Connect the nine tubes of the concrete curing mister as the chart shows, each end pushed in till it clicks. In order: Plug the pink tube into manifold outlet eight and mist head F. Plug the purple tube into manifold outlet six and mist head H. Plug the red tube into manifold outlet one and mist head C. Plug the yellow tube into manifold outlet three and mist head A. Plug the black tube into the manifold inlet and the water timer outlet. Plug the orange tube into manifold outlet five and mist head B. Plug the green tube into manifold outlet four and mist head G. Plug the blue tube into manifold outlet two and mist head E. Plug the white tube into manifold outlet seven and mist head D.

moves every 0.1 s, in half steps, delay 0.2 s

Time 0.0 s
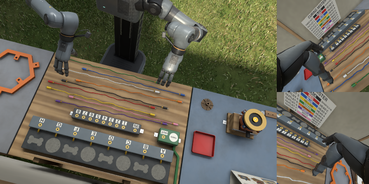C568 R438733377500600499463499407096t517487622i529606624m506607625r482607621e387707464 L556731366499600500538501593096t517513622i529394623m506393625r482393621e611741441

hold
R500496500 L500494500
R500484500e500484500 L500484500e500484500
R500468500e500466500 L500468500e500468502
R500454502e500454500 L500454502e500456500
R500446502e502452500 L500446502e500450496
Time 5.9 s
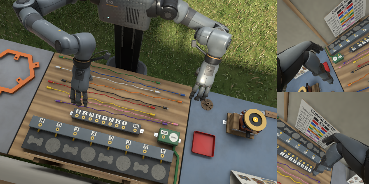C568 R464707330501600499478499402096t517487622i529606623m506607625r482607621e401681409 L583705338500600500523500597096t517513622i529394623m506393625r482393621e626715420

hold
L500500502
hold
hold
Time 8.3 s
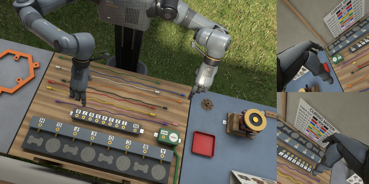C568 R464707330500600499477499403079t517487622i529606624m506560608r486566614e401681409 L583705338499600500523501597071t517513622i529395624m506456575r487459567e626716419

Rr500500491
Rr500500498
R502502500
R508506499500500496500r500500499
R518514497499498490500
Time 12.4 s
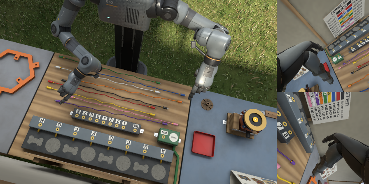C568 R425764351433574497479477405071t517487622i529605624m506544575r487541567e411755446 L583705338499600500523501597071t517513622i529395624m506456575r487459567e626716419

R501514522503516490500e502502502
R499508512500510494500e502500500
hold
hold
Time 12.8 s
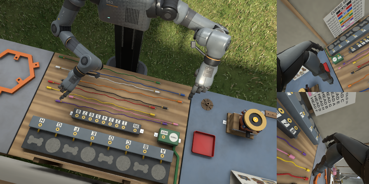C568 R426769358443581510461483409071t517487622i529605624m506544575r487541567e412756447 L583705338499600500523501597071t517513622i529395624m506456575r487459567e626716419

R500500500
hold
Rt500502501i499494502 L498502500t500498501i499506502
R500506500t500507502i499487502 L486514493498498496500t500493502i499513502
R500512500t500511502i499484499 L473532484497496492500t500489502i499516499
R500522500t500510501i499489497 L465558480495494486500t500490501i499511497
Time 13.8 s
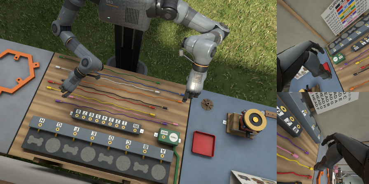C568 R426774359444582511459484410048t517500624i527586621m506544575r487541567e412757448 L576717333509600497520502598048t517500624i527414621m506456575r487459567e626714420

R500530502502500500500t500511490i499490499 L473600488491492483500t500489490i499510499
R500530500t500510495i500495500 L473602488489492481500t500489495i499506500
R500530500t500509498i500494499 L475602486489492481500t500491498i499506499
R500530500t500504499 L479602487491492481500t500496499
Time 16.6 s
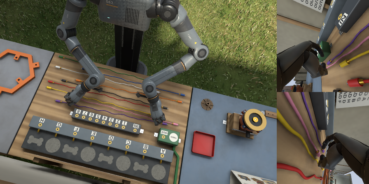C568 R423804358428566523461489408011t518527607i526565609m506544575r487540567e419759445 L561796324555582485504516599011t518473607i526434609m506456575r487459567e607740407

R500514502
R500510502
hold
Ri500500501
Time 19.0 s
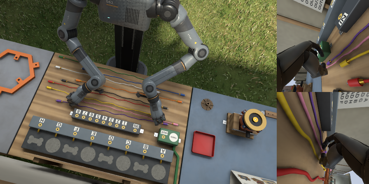C568 R424807357428566523461489409000t517535606i525559609m506544567r487540559e420760443 L561796324555582485504516599011t518473607i526434609m506456575r487459567e607740407

R439482516496500502500t501507497i499491495m500501498r500501498
R439490516494500502500t501506498i499492496r500501499
R439498516492500501500t502506497r500501499
R439504516492500503500
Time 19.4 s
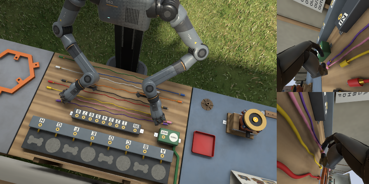C568 R413802360428566522461488409000t516534607i525558609m506545564r487542557e413757448 L561796324555582485504516599011t518473607i526434609m506456575r487459567e607740407

R447510515492500503500
R459514511494500502500
R473516508496500502500
R484516505496500502500e492494503
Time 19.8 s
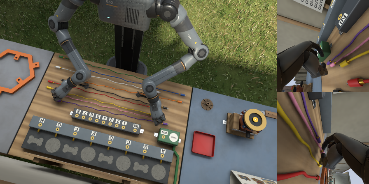C568 R401804363427566518461482410001t517534607i525558609m506545563r486543556e407755455 L561796324555582485504516599011t518473607i526434609m506456575r487459567e607740407

R494512502
R498506500
hold
hold
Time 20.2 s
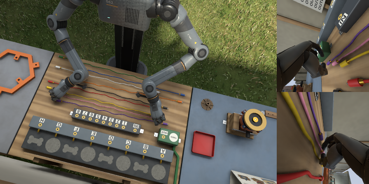C568 R398806364426565516462479410001t517534607i525558609m506545563r486543556e405754456 L561796324555582485504516599011t518473607i526434609m506456575r487459567e607740407

L500506504498500494500
L497514510497500488500
L495522512495500482500
L493528512493500478500
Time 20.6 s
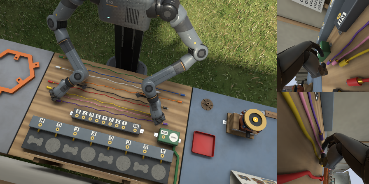C568 R398806364426565516462479410001t517534607i525558610m506545563r486543556e405754456 L561797325558580484504517599011t518473607i526434609m506456575r487459567e607740407

L493530510493500478500
L495530508495500478500
L498528504497500486500
L500520502498498496500
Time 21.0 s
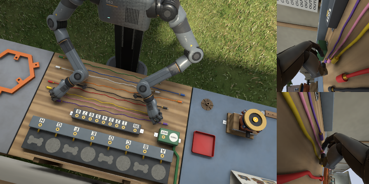C568 R398807364426565516462479410001t517534607i525558610m506545563r486543556e405754456 L560802327570569481507520598011t517473607i526434609m506456575r487459567e602744406

R500500500 L502512506500490500500
L503506512500480500500
L503502514500476500500
L503502512500476500500
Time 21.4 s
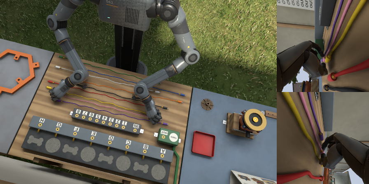C568 R398807364426565516462479410001t517534607i525558610m506545563r486543556e405754456 L560806328574566484503520598011t517473607i526434609m506456575r487459567e598748406

L501506508500486500500
L500508502
L500508500
L500504500
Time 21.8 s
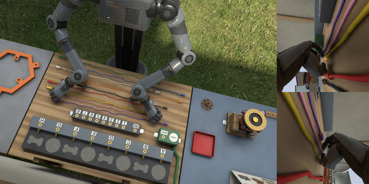C568 R398807364426566516461479410001t517534607i525558610m506545563r486543556e405754456 L561807331575566494490521597011t517473607i526434609m506456575r487459567e594751406

hold
hold
L500502500
L500506500
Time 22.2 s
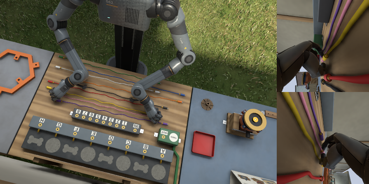C568 R398807364426565516461479410001t517534607i525558610m506545563r486543556e405754456 L561808331575566494490521597011t517473607i526434609m506456575r487459567e593751406

L500506500
L500506502e500496494
Lt501501501
hold
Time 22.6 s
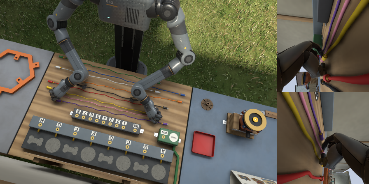C568 R398807364426565516462479410001t517534607i525558610m506545563r486543556e405754456 L561808331575566494490521597010t516472607i526434609m506456575r487459567e593751406

hold
hold
L504500500500498500500t501496501i499505500
L508496501
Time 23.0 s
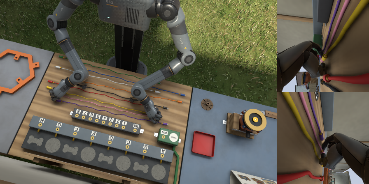C568 R398807364426565516462479410001t517534607i525558610m506545563r486543556e405754456 L561808331575566494490521597010t516472607i526434609m506456575r487459567e593751405

Li500505499
R500498500 L502502500500500498500t500498500i499505500
L500506500i499505500
L500506500t500499500i499505500
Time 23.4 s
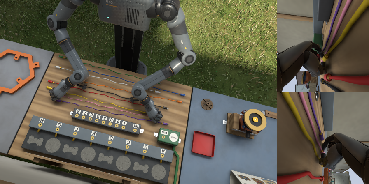C568 R398807364426565517461479410001t517534607i525558610m506545563r486543556e405754456 L562808331575566495489521597005t517469608i525439609m506456575r487459567e594751406

Lt501499498i500503498
Lt501493496i499508495m500500497r500500497
Lt502487493i499513492
Lt502486493i499514492m500500497r500500497
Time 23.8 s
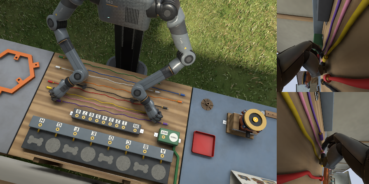C568 R398806364426566516461479410001t517534607i525558609m506545563r486543556e405754456 L562808330575565494489521597003t517468608i525442609m506456575r487459567e593751405

Lt503485493i499515491m500500497r500500497
L500504502m500500497r500500497
Li499516491m500500497r500500497
R500498500 L500502502m500500497r500500497
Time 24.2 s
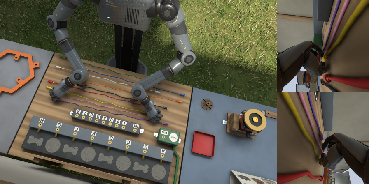C568 R398806364426565516461479410001t517534607i525558610m506545563r486543556e405754456 L562808330575565494489521597001t516466606i525442608m506456570r487459563e593751405

R502488500 L498492502
R504478498 L498480502t504485493i499516490m500500497r500499497
R506462496 L492462499t504486494i499514491m500500497
R508452497500500498500 L486446499500500502500t503491496i499510493m500500497r500499498
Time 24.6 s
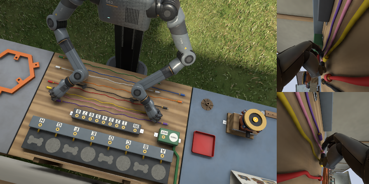C568 R398805364426566516462479410001t517534607i525558610m506545563r486543556e405754457 L562807330575566495489521597001t516467607i525443609m506456567r487459559e593751405

R510446495497500486500 L472428496499500508500t503494498i499508495m500499498r500499498
R510444495494500472500 L460418493501500516500t503493497r500499499
R512444493492498465500t502508497i499490495 L449418489502500526500t503491497i499510494e495490482
R513448491492498465500t502510496i499489494 L441424486504500534500t503489495i499511492
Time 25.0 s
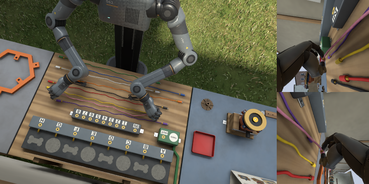C568 R400796363429569516461480410001t517534607i525558610m506545563r486543556e404752457 L558797330573568494489521597001t516467607i525443609m506456564r487458557e595749404

R515450487492500465500t502512495i499487493e490492505 L435434482504502538500t502490496i499510493
R517450485494500466500t503513494i499486491 L429444479504502538500t502494497i499508495
R519450483494500466500t502509496i499490494 L423450477504500536500
R521454481492498465500t502507497i499492495 L421454479504500536500
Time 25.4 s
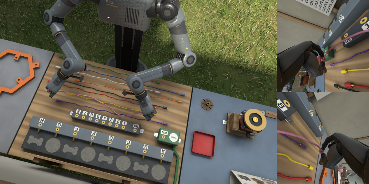C568 R404784361452587510457487411001t516534607i525557610m506545563r486543556e401750460 L543780327552585496485514598001t516467607i525443609m506455563r486457556e592748401

R521458479492498465500 L419460477502502538500t502493498
R526460478492500465500 L417466477502502538500t502492497e455502479
R528462476492500465500 L415472476502502538500
R528464472492500465500 L415474474502502538500t502491497i499510494
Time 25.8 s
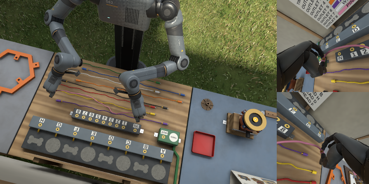C568 R409775356476597505455494411001t516534607i525557610m506545563r486543556e401751459 L525771322527596498482507598002t517467607i525443609m506455563r486457556e582751396

R530468468492500465500 L414480472504502538500t503489496i499511493
R532474468492500465500 L412482472504502538500t503487495i499513492
R532480466492498465500 L411486474502500538500t503486493i499514490
R534484464492498465500 L411490474502500538500t504484492i499516489
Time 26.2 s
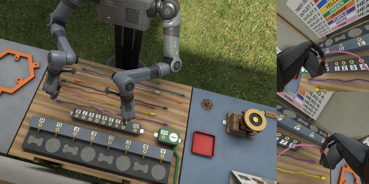C568 R416768351499600500455499411001t516534607i525557610m506545563r486543556e405753455 L508766317502600500482500598001t517467607i525443609m506455563r486457556e571751392

R537488462492500465500 L412492472501502540500e458498491
R537496462492500465500 L412496472501502540500
R537504462492500465500 L412500472502500538500
R535510462492500465500 L409504474502500538500e466490492
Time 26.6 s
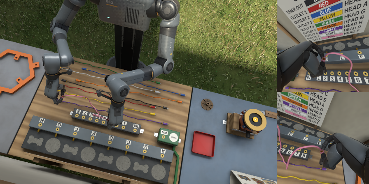C568 R425764342527596494457507410001t516534607i525557610m506545563r486543556e409755449 L484764311470595503484492598001t516467607i525443609m506455563r486457556e560751390

R532518464492500465500 L409508474502502538500e477486486
R530526466492500465500t503509496i499490494 L412514472502502538500e479482485
R528536472492500465500t503508496i499491494 L412522472502500536500e479474477
R524544475492500467500t503509496i499490493 L413528474502500530500e480464471
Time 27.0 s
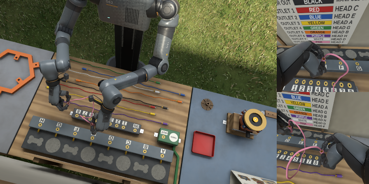C568 R434767333551585490460513409001t516534607i525557610m506545563r486543556e415758445 L464764305445584505488486598001t516467607i525443609m506455563r486457556e552748388

R517552481493500478500t503511495i499488492 L427536477501500518500e476462470
R511552487497500490500t503513494i499487491 L445540482e471464476
R508544495498500496500t503512495i499488492 L467538488e475478488
R504532498t504513494i499487491 L486532493e482492499
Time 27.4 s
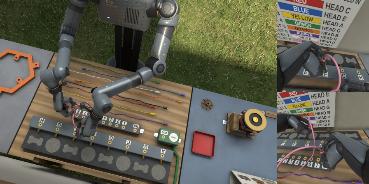C568 R439776328567573487463517408001t516534607i525557610m506545563r486543556e421761445 L446770300431572507491483598001t516467607i525443609m506455563r486457556e546741382

R502520500t503508496i499491494 L498522498
R502508500t503507497i499492495 L500510500t504486494i499514490
Lt503491497i499511493m500500499
Lt503494498i499508495
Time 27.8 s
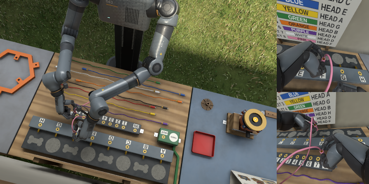C568 R440782327568572486464517408001t516534607i525557610m506545563r486543556e423761446 L443776298431572506491483598001t516467607i525443609m506455563r486457556e542738380

hold
hold
Lm500500501
L502500500
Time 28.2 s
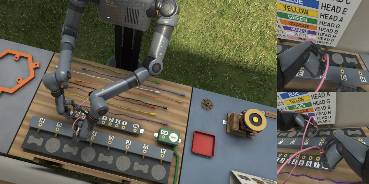C568 R440782327568572486464517408001t517534607i525557610m506545563r486543556e423761446 L442776299431572506491483598001t517467608i525443609m506455563r486457556e542738381

hold
L502498500
hold
hold
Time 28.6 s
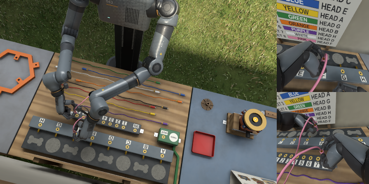C568 R440782327568572486464517408001t517534607i525557610m506545563r486543556e423761446 L443776299431572506491483598002t517467608i525443609m506455563r486457556e542738381

hold
R500504500 L500504500
R500516500e494516502 L500516500e500518500
R500532502e494532502 L500532500e502534498
R500540500e496542500 L500540500e502542498
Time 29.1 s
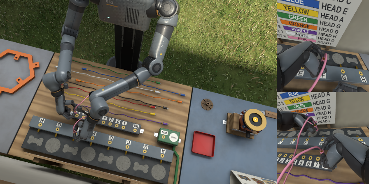C568 R440783327568572486464517408001t517534607i525557610m506545563r486543556e423761446 L443776298431572506491483598002t517467608i525443609m506455563r486457556e542738381

R500536500e500538500 L500534498e500538500
R500522500e500526500 L500524500e500526500
hold
hold
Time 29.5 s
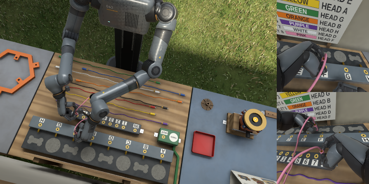C568 R440791327568572486464517408001t517534607i525557610m506545563r486543556e422769446 L443785298431572506491483598002t517467608i525443609m506455563r486457556e542746381

hold
hold
R500502500 L500500500
L500500500
